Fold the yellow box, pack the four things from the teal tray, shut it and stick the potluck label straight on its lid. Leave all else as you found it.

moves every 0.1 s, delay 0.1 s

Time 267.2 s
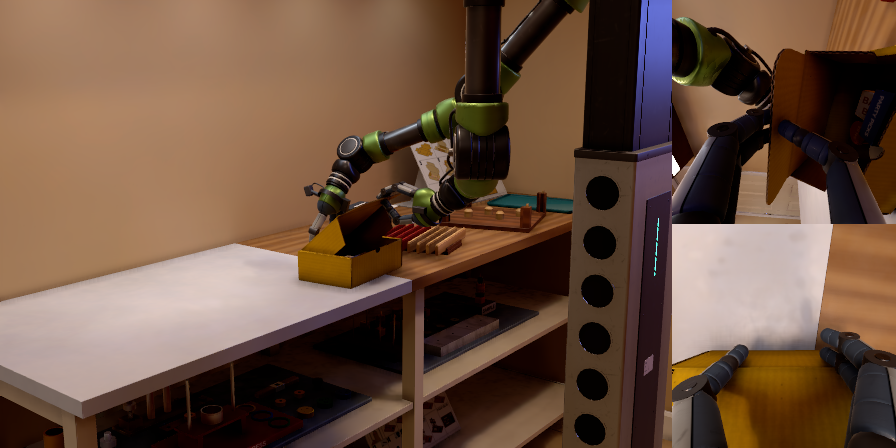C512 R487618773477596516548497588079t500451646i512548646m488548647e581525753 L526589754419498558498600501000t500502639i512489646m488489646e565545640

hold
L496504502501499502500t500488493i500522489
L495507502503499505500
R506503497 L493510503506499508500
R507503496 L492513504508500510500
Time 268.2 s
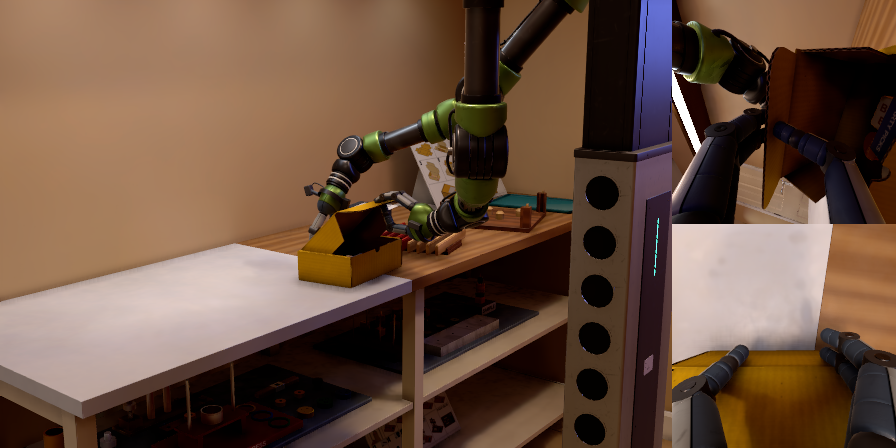C512 R487618773477596516548496588079t500452645i512548646m488548647e581525753 L524592755421477556481597513000t500497636i512486647m488486647e565545647

Rt500499500 L496503502
hold
Rt500499500
Rt500499501
Rm500500499
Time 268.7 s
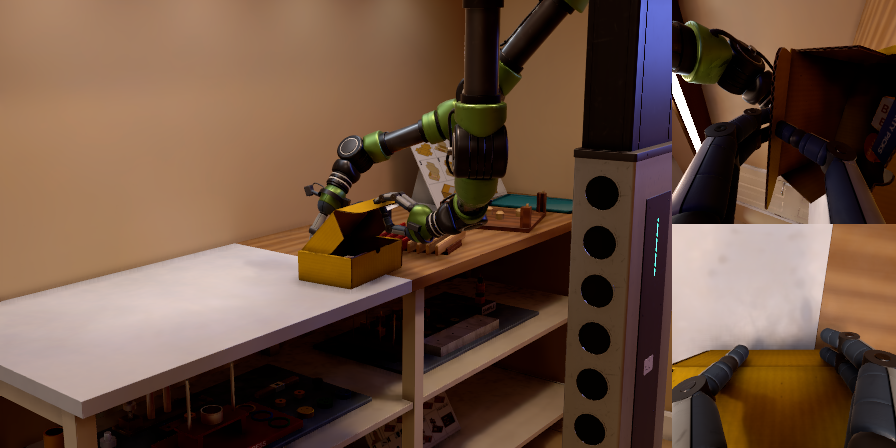C512 R487618773477596516548496588079t500452645i512548646m488548647e581525753 L523593756421476556481597514000t500498637i512486647m488486647e565545648

L496503501500500500500
L494506503502500503500
L492510504504499506500
Rm500501500 L489514506507499510500
L488516508508500510500
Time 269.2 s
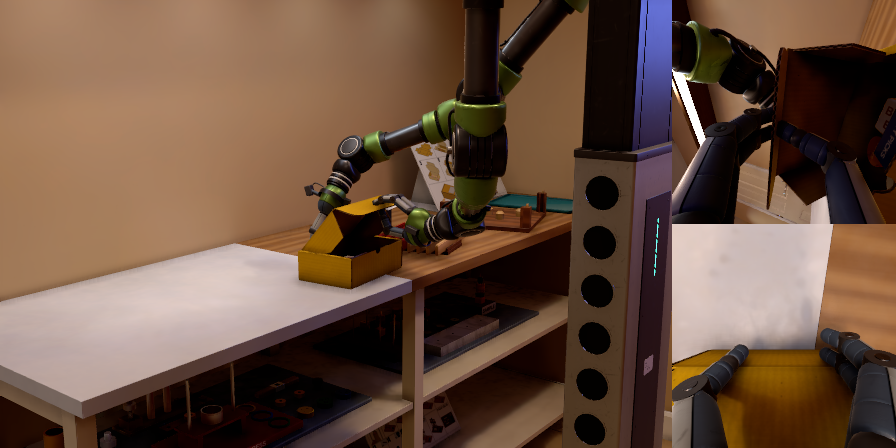C512 R487618773477596516547497588079t500451646i512548646m488547646e581525753 L522594756422470555476595517000t500499637i512486647m488486647e565545650

L487515508506500508500t500488493i500523489m500525488
L490511506502500503500
L496504502498500497500t500485491i500522490m500524489
L504499496494499491500
L510494491490499485500t500482489
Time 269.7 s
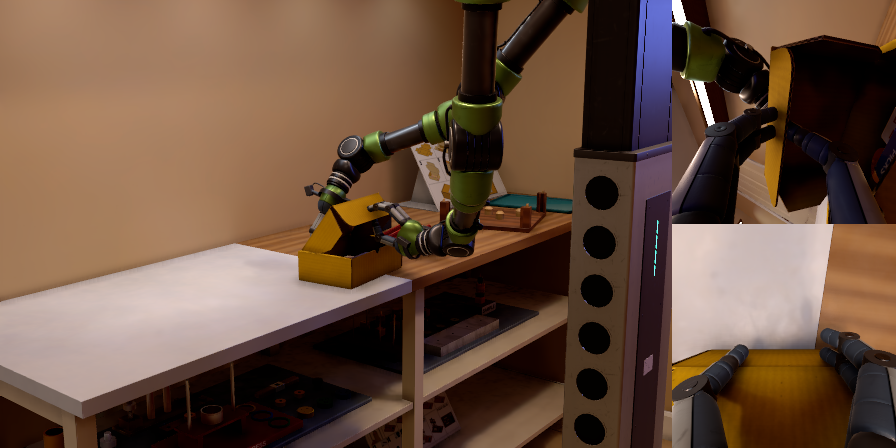C512 R487618773477596516547497588079t500451646i512548646m488547646e582526753 L519598758425461553468592522000t500503640i512486647m488485647e566544663

L514492489487500482500
Rm500501501 L514491489486500480500
L513492490486501480500
L511492491486500480500
L510493492487501482500t500487492i500519492m500521491
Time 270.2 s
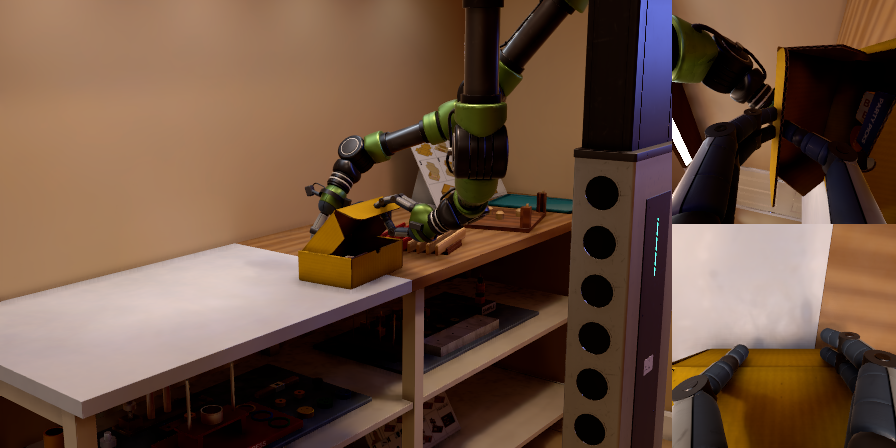C512 R488618773477596516548497588080t500451646i512548646m488548647e582526753 L524595755418490557492600506000t500501639i512486647m488486647e565545646

L507496495491500488500t500490495i500516494m500518493
Lt500494497i500510496m500510496
Rt500500499 L501500499t500499500i500502500m500502500
Rm500500499 Lt500501500i500499500m500499500
L500500499500500499500t500502500i500498500m500498500
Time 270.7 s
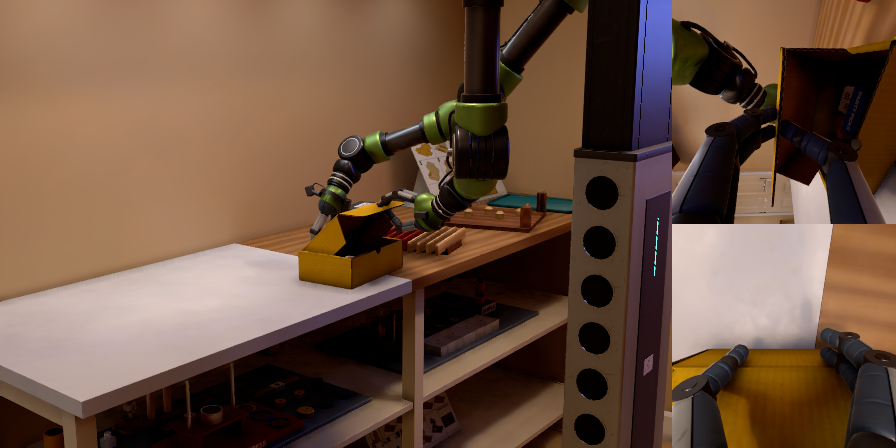C512 R488618772477596516548497588079t500451645i512548646m488548647e582526752 L526594753418506557505600496000t500502639i512485647m488485648e565545640

Lt500502500i500498499m500498499
hold
Lt500501500
Rt500500501 L501499500
L503499499t500502500i500499500m500499500
Rm500499500 L507499496499500498500t500504501
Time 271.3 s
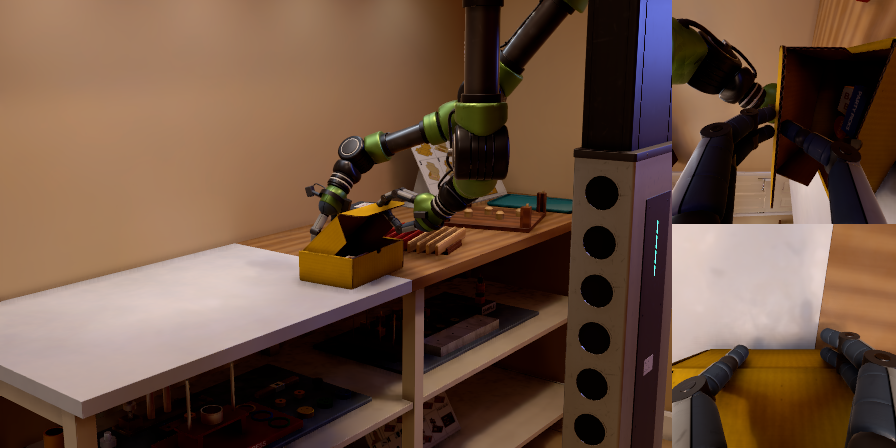C512 R488618772477596516548497588079t500451645i512548646m488548646e582526752 L526594753418507557506600496004t500504639i512483647m488483647e565545640

Rm500499501 L513498491497500497500t500511504i500497500m500496500
L518497487496500495500t500512505m500497500
L520494485495500493500t500514505i500495500m500495500
L517487488494500491500t500510503
L512480492492500489500t500509501i500495500m500495499
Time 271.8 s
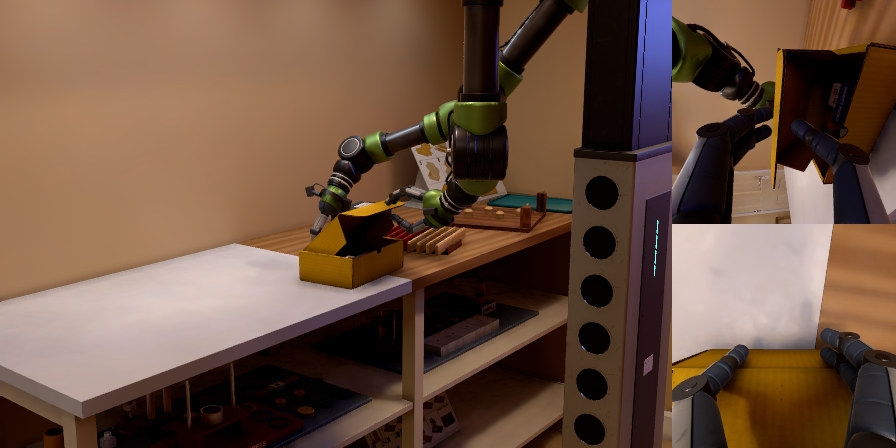C512 R488618772477596516548497588079t500451646i512548646m488548647e582526752 L532593749419515557512599491023t500519645i512479647m488479647e564544637

L506473497491500488500t500506500i500496500
L501470499490500487500t500506500i500495500m500496500
L495470500490500487500t500505500i500496500m500496500
L490474501491500487500t500506500i500494500m500494500
L483482501491500487500t500505500
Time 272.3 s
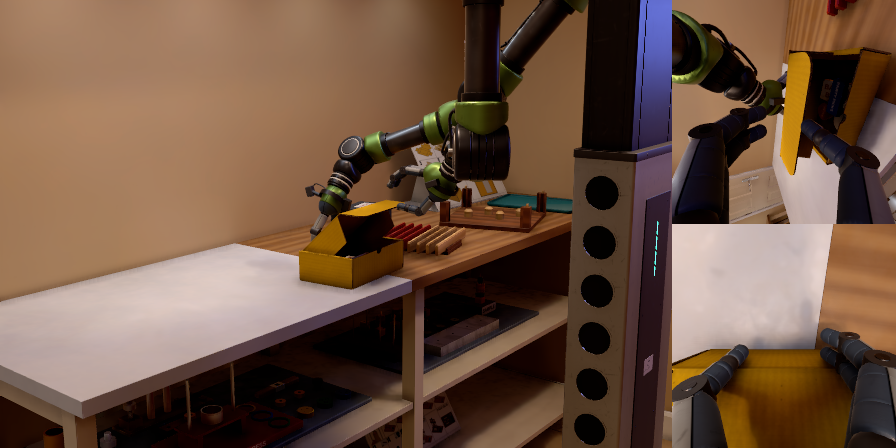C512 R488618772477596516548497588079t500451646i512548646m488548647e582526752 L533582747424537554530593478038t500528645i512473647m488473647e564544635

L477489501492500488500t500506500i500495500m500494500
Rm500498499 L473494501492500489500i500496500
L471496500492500489500t500506500i500494500m500494500
L470496500492500489500
Rm500499500 L471496500492499490500t500504500i500495500m500495500
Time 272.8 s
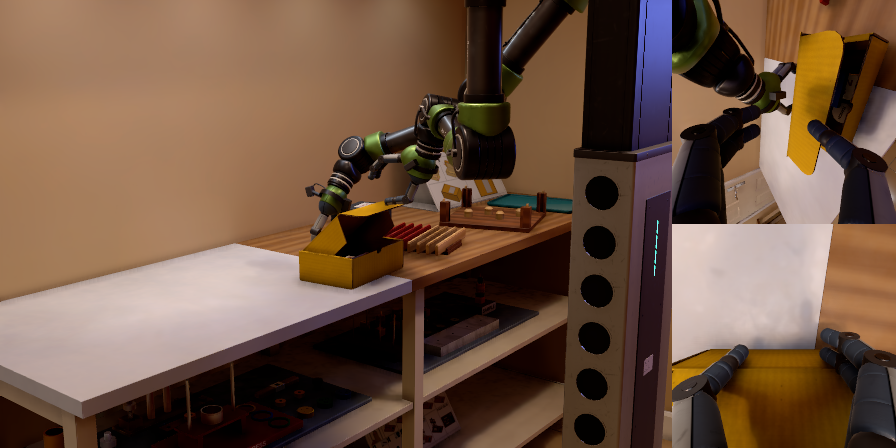C512 R488618772477596516548497588079t500451646i512548646m488547646e582526752 L523579748433556548546583467054t500536645i512465647m488465646e566545641

L476497501493499491500
Rm500499501 L482497501495499493500
L491498500497500496500t500501500
Rm500499501 L496499499
hold
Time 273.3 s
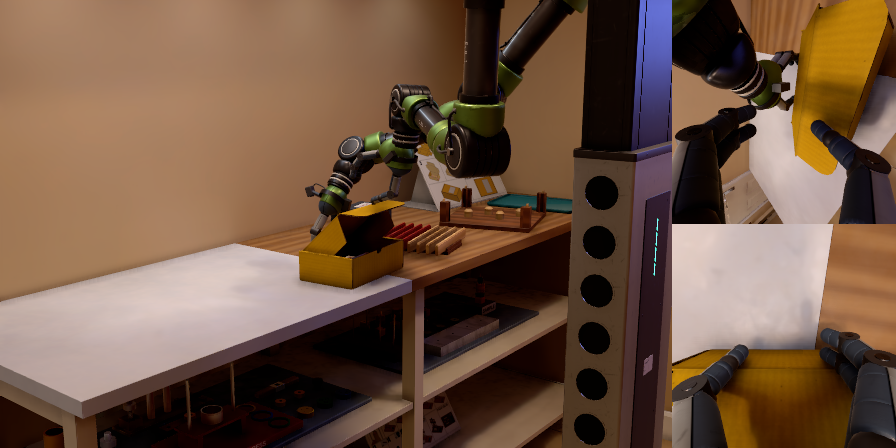C512 R488618772477596516548497588079t500451646i512548646m488547647e583526752 L514578748440567543555574461060t500539645i512462647m488462646e565545650

hold
Rm500499500
hold
L502503499
L503507499500499500500
L503512499500498500500
L503516499
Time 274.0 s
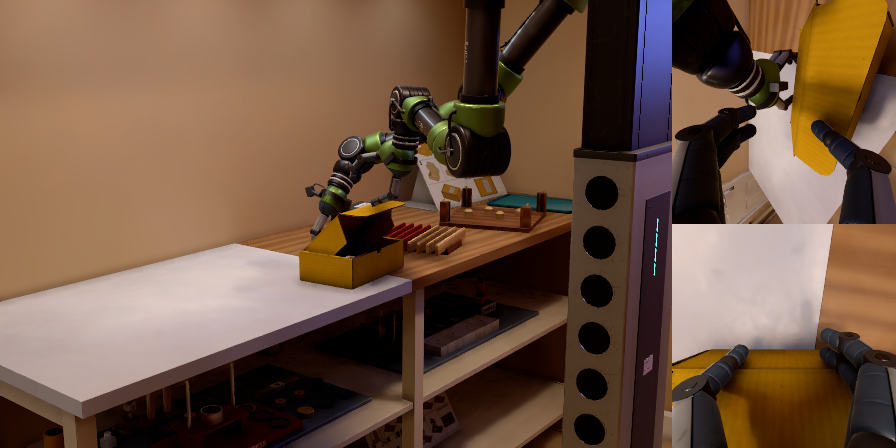C512 R488618772477596516548497588079t500451646i512548646m488547647e583526752 L515579748439567542555574461060t500539645i512462647m488462646e565545650

L502519499500498500500
L501521499
L499521501
L497521502
L495520503
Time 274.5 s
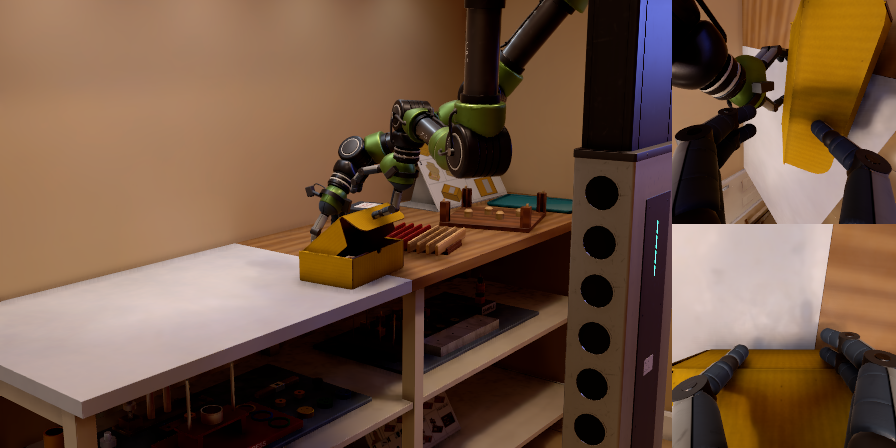C512 R488618772477596516548497588079t500451646i512548646m488547647e582526752 L515588748438567541556574463060t500539645i512462647m488462646e565545649

L493519505
L493516505t500501501
L492513505
L494508504
Lt500498500
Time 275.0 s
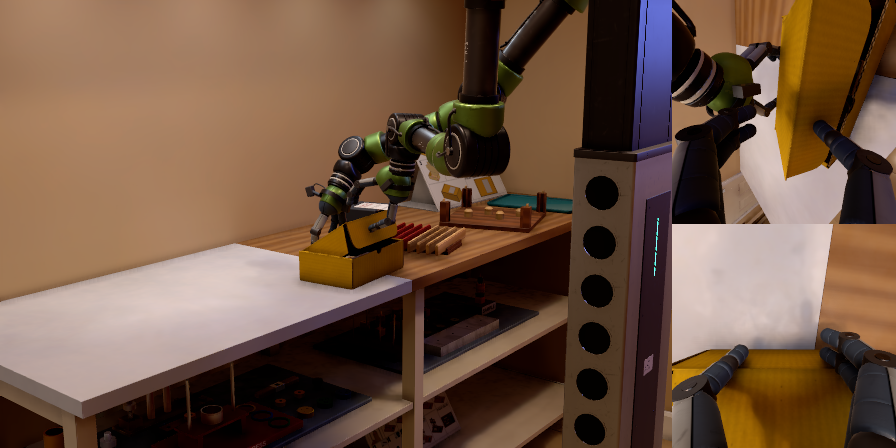C512 R488618772477596516548497588079t500451646i512548646m488547647e582526752 L512595749439568541556573462063t500542646i512462647m488462646e564545651

hold
Lt500497500
Lt500497500
hold
L499500501i500501500m500501500
L500502500t500494499i500505499m500505499
L500504500m500505500
L501507499
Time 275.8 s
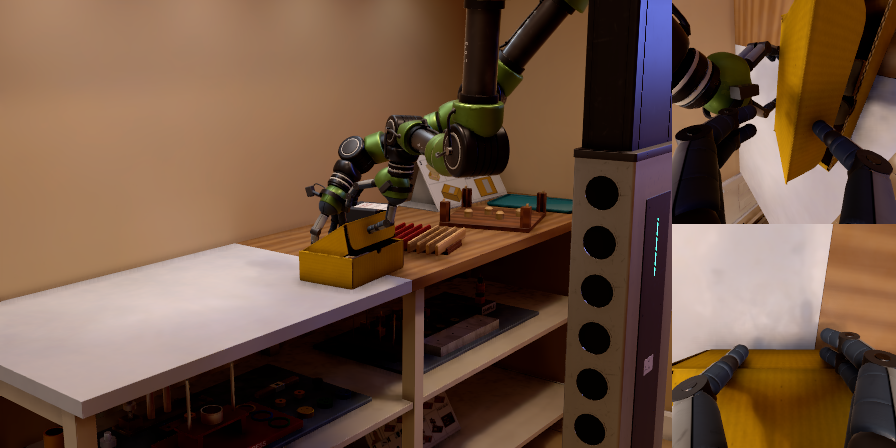C512 R488618772477596516548497588079t500451646i512548646m488547647e582526752 L512596749439568541556573462060t500540645i512463647m488463646e564545652

L501508499
L502510498
Rm500500499 L503510498
L503511497t500499501
L503511497
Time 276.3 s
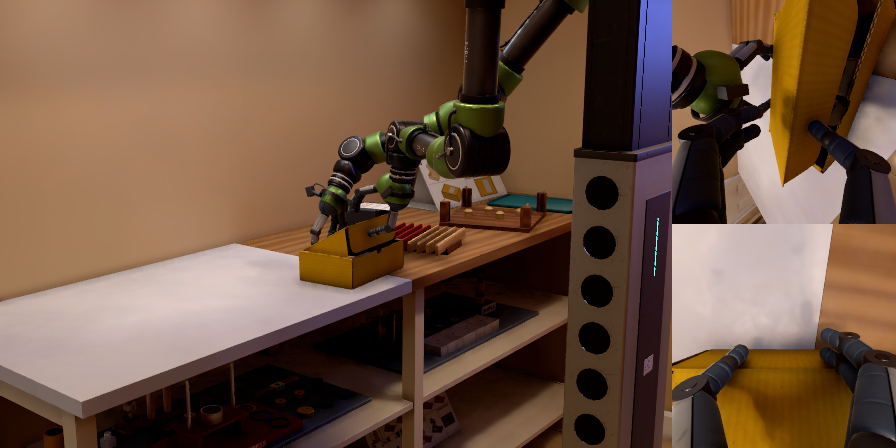C512 R488618772477596516548497588079t500451646i512548646m488547647e582526752 L513599749439568541556574462052t500536644i512466646m488467646e564545651

L503511497
L503510497
Rm500500501 L504510497
L504509497499500499500
Rt500501500 L505506496495500493500
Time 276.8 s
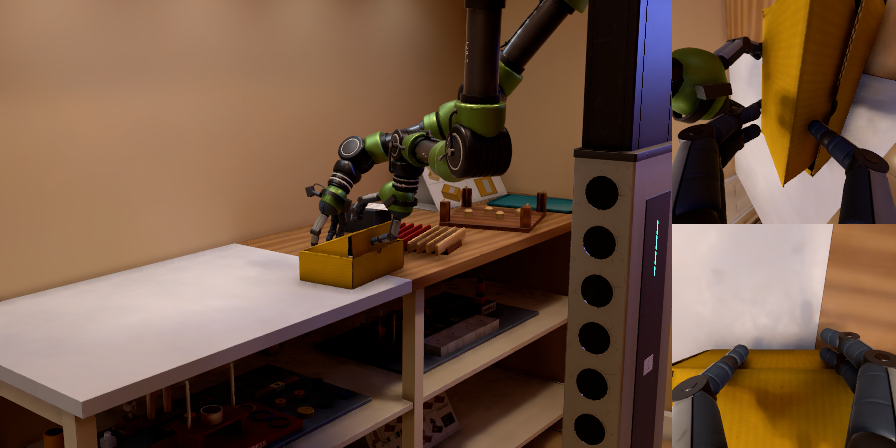C512 R488618772477596516548497588079t500451646i512548646m488547646e582526752 L515604748439568541556574463052t500535645i512466646m488467646e565545649

L506501496491500487500t500495500i500505500m500504500
L507499495488500483500
L509500495488500482500t500494499i500506500m500505499
L510505494489500484500t500499500i500500501m500501500
L510511494491500487500t500499500i500501500m500501500
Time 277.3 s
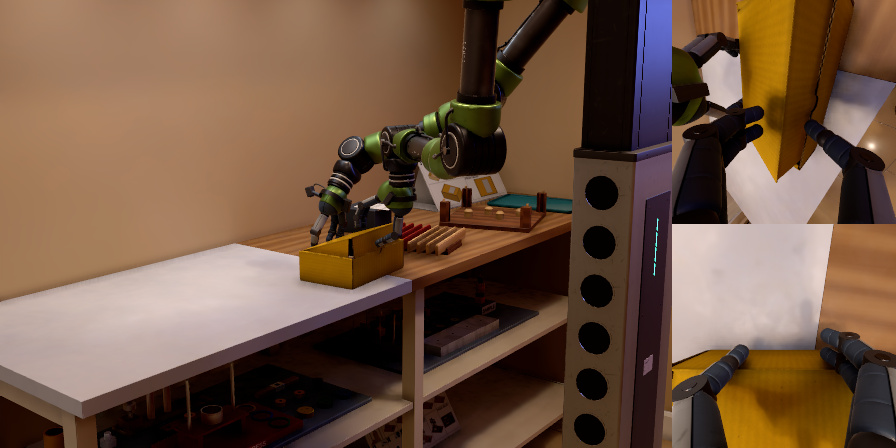C512 R488618772477596516548497588079t500452645i512548646m488548647e583526752 L517605746452581532568558455043t500531645i512471646m488470646e563545655

L508516494t500501501i500499501m500500501
L507520494498500497500
L505521496500500501500m500501500
L504520497502500502500
Rt500499500 L503518498502500502500
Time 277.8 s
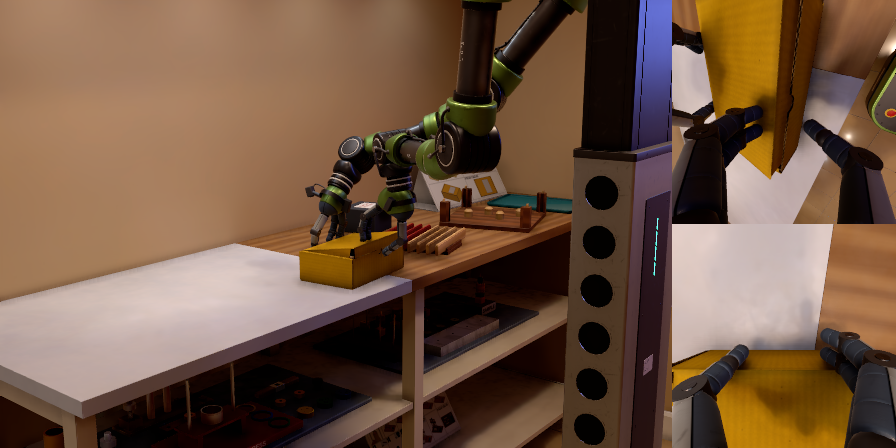C512 R488618772477596516548497588079t500452645i512548646m488548647e583526752 L521612743461588526573547451045t500531645i512469647m488469647e561544658

L502514499502500502500i500502499
L501508499i500503499
Lm500502500
Lm500503500
Rm500499500
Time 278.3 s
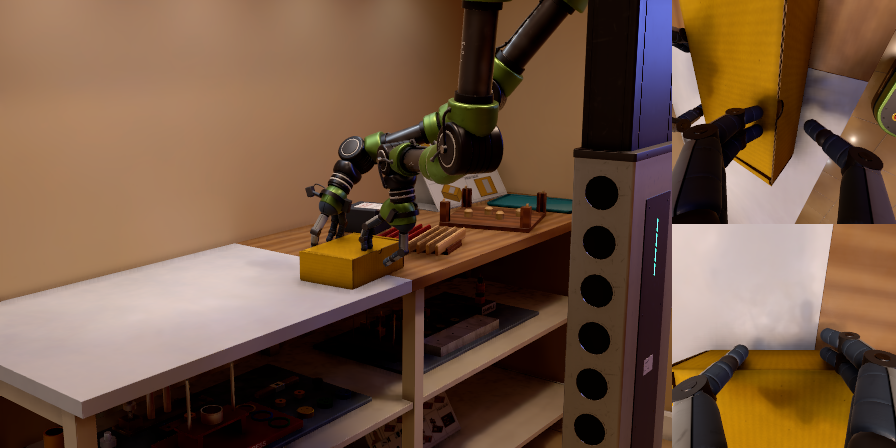C512 R488618772477596516548497588079t500451645i512548646m488548647e583526752 L521617743458586528572550452045t500531645i512469647m488469647e562545657

Li500503500
Rt500501500i500499500m500498500
R502498499t500504500i500497500m500497500
R501494499t500508500i500493500m500494500 L501500499t500499500i500503500m500504500
R500487500t500515499i500488500m500489500 L502492499t500496499i500503499m500504499
R499481501t500522497i500483499m500483499 L503481498t500498500i500503500m500503500
R498477502t500499500i500501500m500499500 L504465498t500497499i500503499m500503499
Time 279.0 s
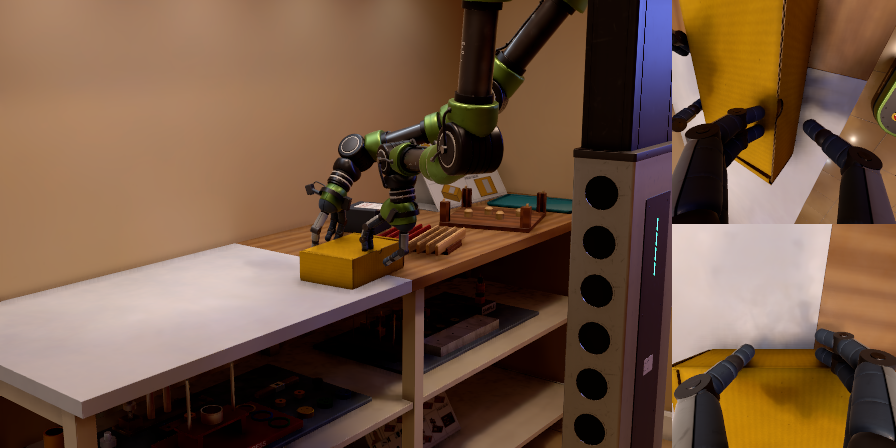C512 R488616772478596516548497588061t500461645i512539646m488540647e584527752 L521616743458587528572550452040t500529645i512472646m488472647e562545656

R497476503t500494501i500503500m500502500 L505454497t500494499i500505499m500505499
R496476503 L504456497503495499500t500499500i500501500m500501500
R497477503t500497500i500501500m500501500 L502465497506488498500t500501501
R500480504503497504500 L499475498509482497500i500498501m500498501
R505483505508494508500t500501500i500499500m500499500 L496479499510480497500i500499500m500499500
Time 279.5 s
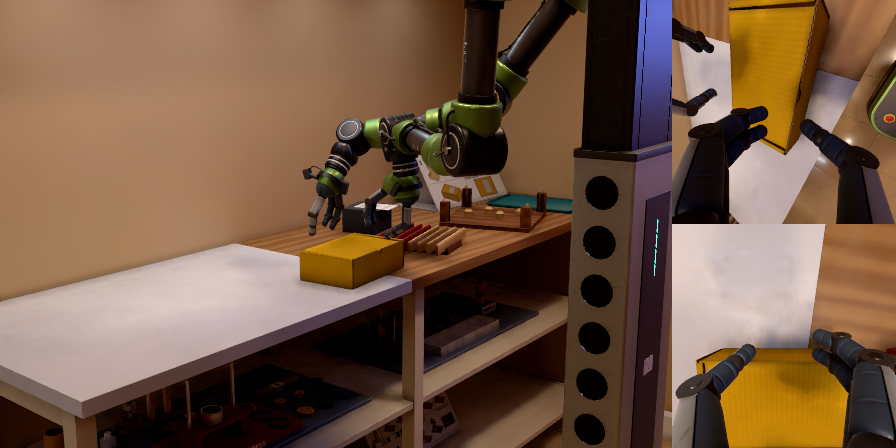C512 R486606774477596516547496588062t500460645i512539646m488539647e586529751 L522600742458586528576551460035t500527645i512474646m488474646e564545653

R510486507512491512500t500504500i500497500m500497500 L494482499510479496500
R512486508515489513500t500502500i500498500m500498500 L492483499509479496500t500499500
R514486510516489513500t500504500i500497500m500497500 L490484499509479495500i500501500
R514486512516488512500t500501500 L488485499508479494500
R516487516517489511500t500503500i500498500m500498500 L486487499508479494500
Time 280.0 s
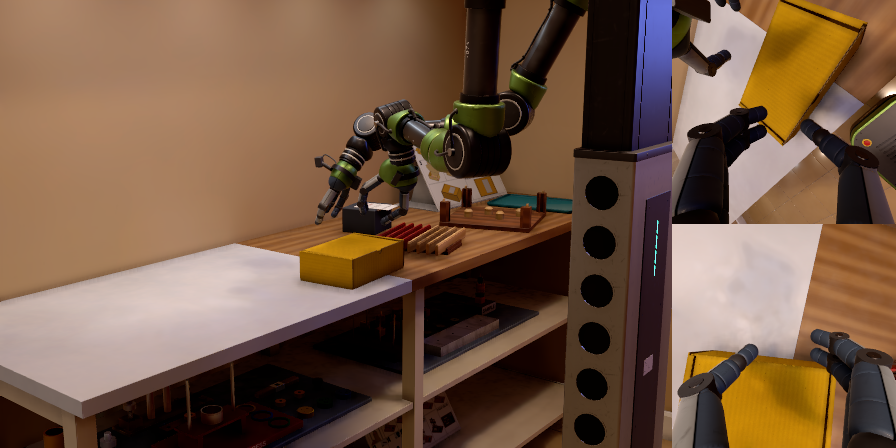C512 R490600777459587528536487592056t500463645i512537646m488536647e598536748 L519593742454585526587549492036t500527646i512474646m488474646e564545650

R517488518517489510500t500501500i500498500m500498500 L484488499507479493500m500501500
R520489521518489509500t500503500i500498500m500498500 L483489499507479493500
R522489523518489507500t500501500 L481490498506479493500
R525490527519489506500t500504500i500498500m500497500 L480490498506479493500
R526490530520490505500t500501500m500498500 L479491498506479493500t500499500i500501500m500501500
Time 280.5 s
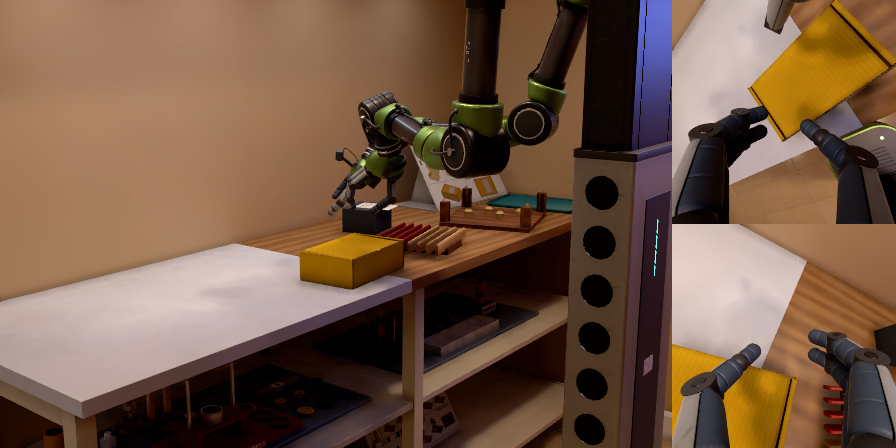C512 R497595786442571540523468592052t500465645i512534646m488534647e611541744 L512588741456587521589539524035t500527646i512474646m488474646e564545651

R529492535521490504500t500503500i500498500m500498500 L478492497505479492500t500496499i500502500m500502500
R532493539521491503500t500508498i500493499m500493499 L476493497505479492500t500499500i500501500m500501500
R535495544521491502500t500502500i500496500m500497500 L475494498505479492500
R538497548521492501500t500506499i500495499m500495499 L474495498505479491500
R540498551521493499500t500499501i500500501m500499500 L472496497505479491500
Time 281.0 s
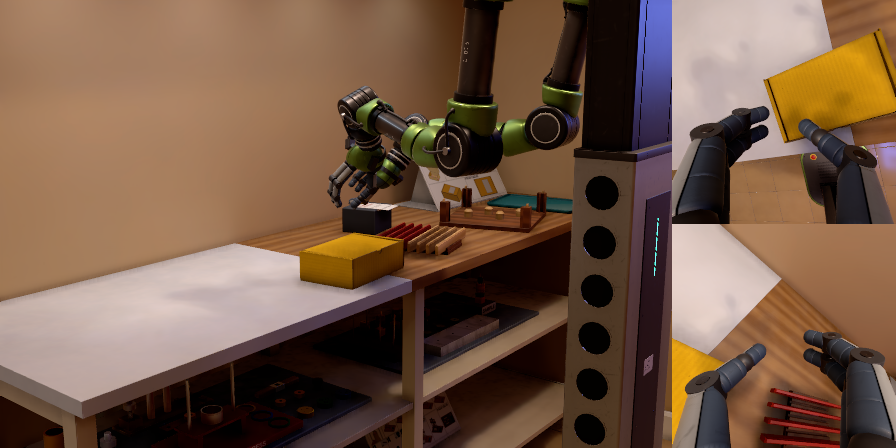C512 R510591803432554549513443581041t500471645i512529646m488529646e621543742 L502585740461591515580526554032t500525645i512476646m488476646e561545654

R540500552520494497500t500502500i500498500m500498500 L471496497505479491500
R539501553519494495500t500500501i500500501 L470497496504479491500
R539502554519493494500t500503500i500498500m500498500 L469497496504480490500m500501500
R538503555519492493500t500510497i500492498m500492498 L472497497503482491500
R537504556519491492500t500503500i500495500m500496500 L476498497503485492500
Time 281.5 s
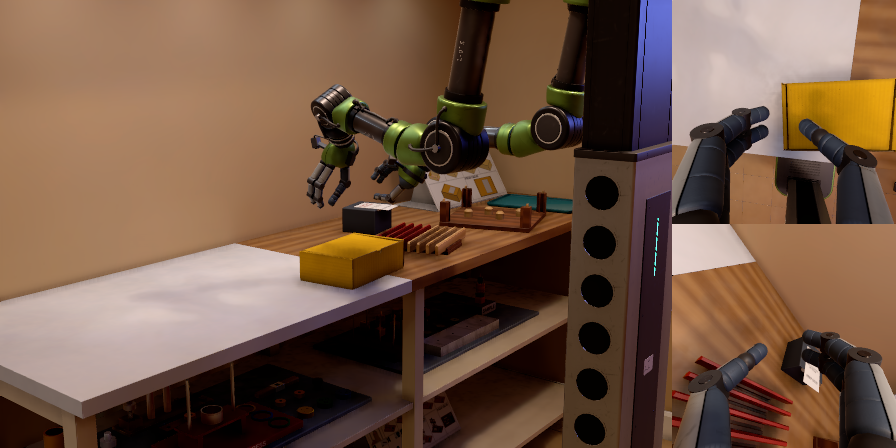C512 R526592826428542556502421562037t500474645i512528646m488526646e625544743 L489584739471595510563511577032t500525645i512476646m488476646e555544659

R534505556517490491500i500499500m500500501 L486499498502490495500
R532505556516489490500t500504500i500497500m500497500
R529506554515488489500t500499501i500500501m500501501 L499499499
R527507552514487488500t500506498i500494499m500494499
R524507550511485487500t500499501i500500501m500500501
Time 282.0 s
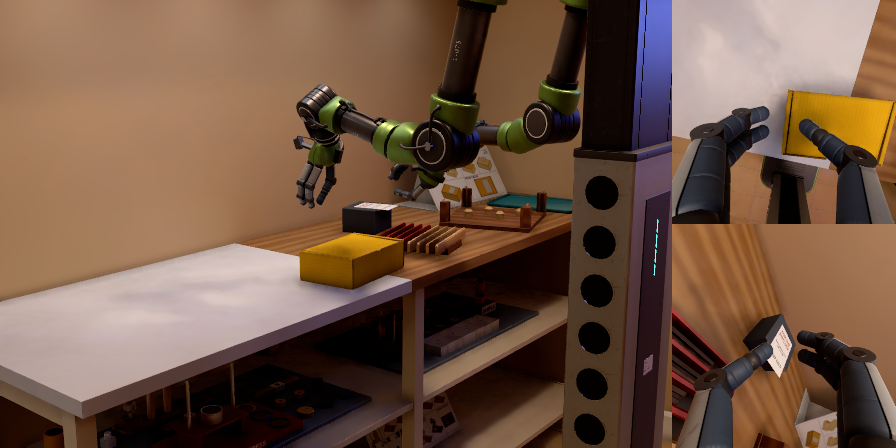C512 R539594850424538553482410539027t500479645i512523646m488522646e623542753 L484584738476597509554506584032t500525645i512476646m488476646e551543661

R521508548509484487500t500502500i500498500m500498500
R516507542506486488500t500508498i500494498m500494498
R512506533504488490500t500500501i500499500m500499500
R508503520503492493500t500506498i500494498m500494498
Rt500498501i500501501m500501501
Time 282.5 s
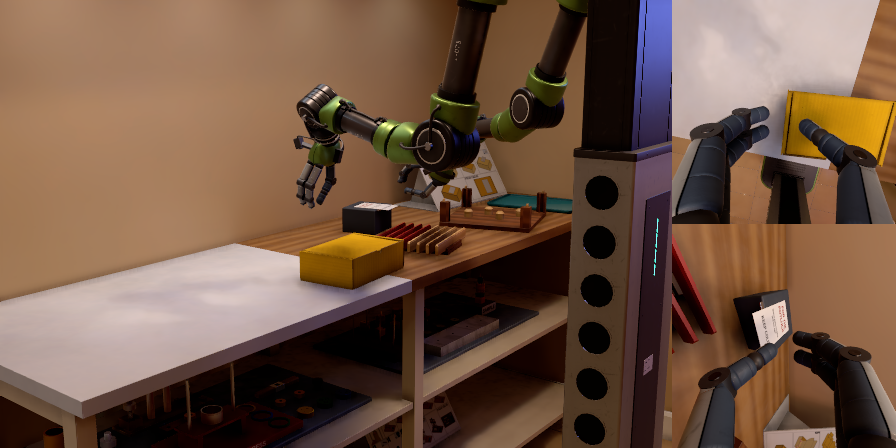C512 R546598867421545542462411524017t500484644i512518645m488518645e618535772 L484584739475596509554506584032t500525645i512476646m488477646e551543661

R502499501t500497501
hold
Ri500501501
L500500499
hold
hold
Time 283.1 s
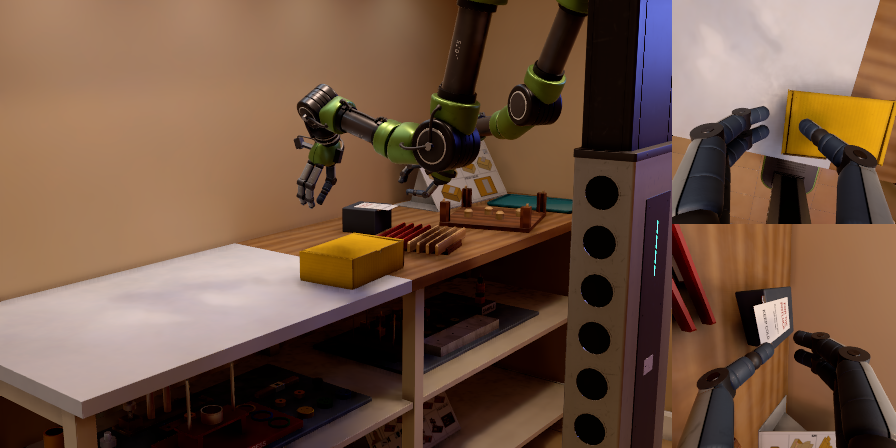C512 R547598870421547540458412521021t500480645i512519647m488518646e617533775 L484584738475596509554506584032t500525645i512476646m488477646e551543661

R500499499 L500500499
R499499498
hold
hold
hold
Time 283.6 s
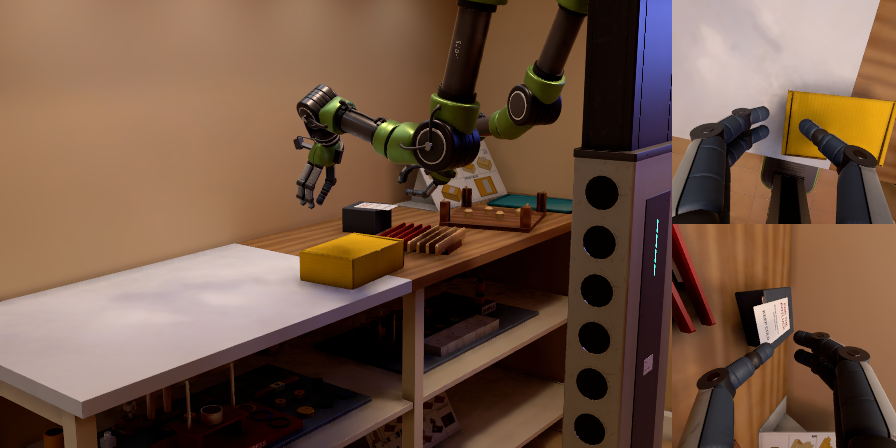C512 R547598870421547540458412521021t500480645i512519647m488518646e617533775 L484584739475596509554506584032t500525645i512476646m488477646e551543661

R501499499 L500500499
R501503499e499503502 L500503499e499503501
R501510499e499510502 L500511499e499511501
R500520499e499518502 L501520499e499519501
R500527499e498523503 L501528499e499525501
R500531499e498525503 L500531499e500527500
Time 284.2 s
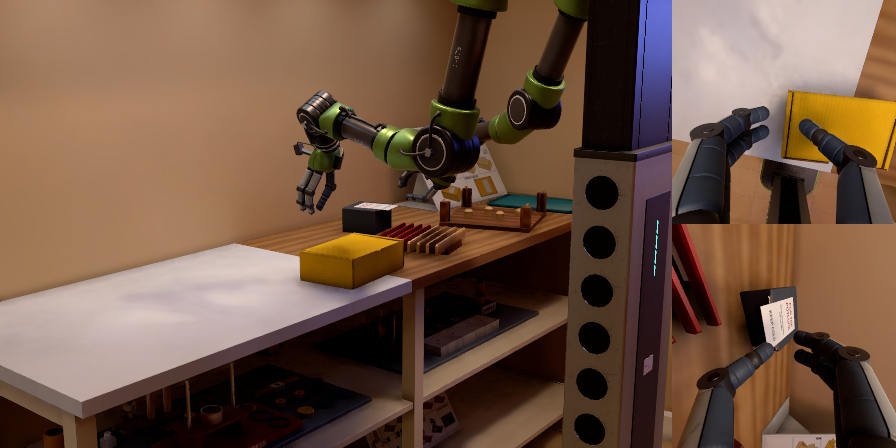C512 R547603870421547540458412521021t500480645i512519647m488518646e617536775 L484589739475596509554506584032t500525645i512476646m488477646e551546661

R501529499e499525502 L500530499e499527501
R501523499e499526501 L500523498e499526501
R501513499e500521499 L501514498e498521501
hold
hold
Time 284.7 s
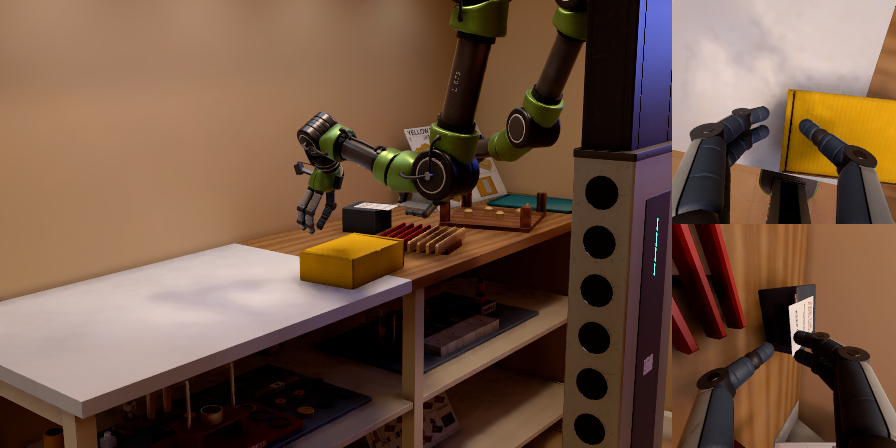C512 R547613870421547540458412521021t500480645i512519647m488518646e617547775 L484599738475596509554506584032t500525645i512476646m488477646e551557661

hold
L500500499
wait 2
R495500501
R489501502
R482502505500501500500t500503499i500497499m500498500
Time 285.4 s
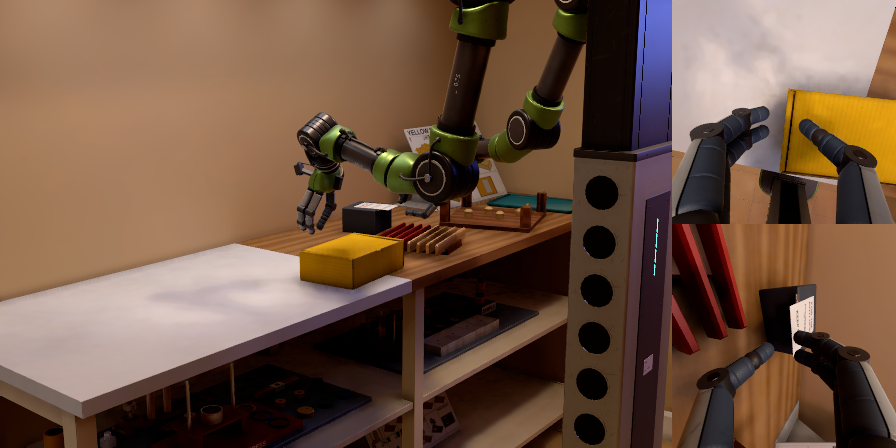C512 R546613870421547540458412521021t500480645i512519647m488518646e617548775 L484599738475596509554506584032t500525645i512476646m488477646e551558661

R479503507t500503500i500497500
R479502508t500505498i500496499m500496499
R482500508t500502500i500498500m500498500
R486499506t500503499i500497499m500497499
R490499504t500499502i500500501m500500501
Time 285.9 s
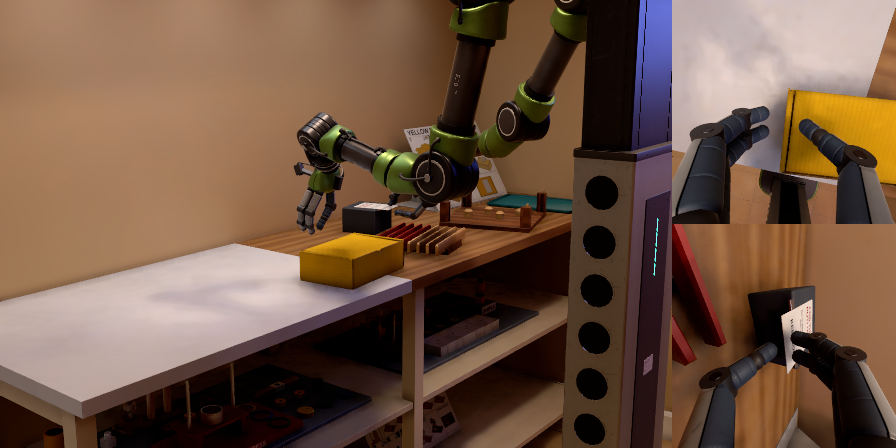C512 R538615873422547541459412522014t500484644i512515646m488516646e611543781 L484599739475596509554506584032t500525645i512476646m488477646e551558661

R494498502t500503499i500497499m500497499
Rt500498501i500501501m500502501
Rt500499500m500501500
Rt500502501i500497501m500498501
Ri500495500m500496500
